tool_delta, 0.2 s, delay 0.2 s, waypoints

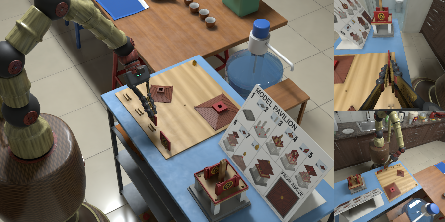R -71 1386 1283, 39 69 -61, -85 1 -53, 5. Camera 1507, -1 73 68, 100 1 0

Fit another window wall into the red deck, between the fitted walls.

R552498491500500500495
